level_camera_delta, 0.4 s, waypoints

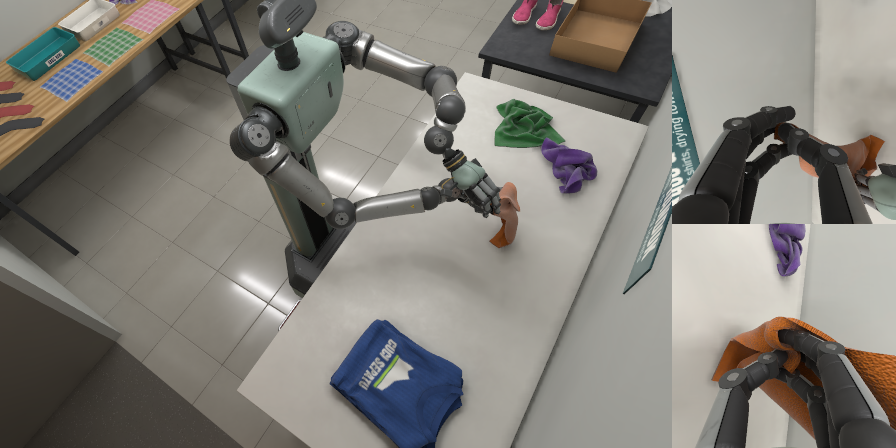R 396 1298 851, 84 54 8, 55 -82 -14, 1, tips 0 -4 142, 23 1 145, 0 15 148, -23 -10 141. L 277 1028 659, 55 58 -60, -40 81 42, 0, tips 0 2 142, 23 3 142, 0 -15 150, -23 9 141. Base. Camera 2266, -12 84 53, 99 14 0

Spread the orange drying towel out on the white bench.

R502495524501488499499t500517490i500491495m500481493r500499500 L491502489499500501500t500483490i500500499m500524490r500499500 B500500500
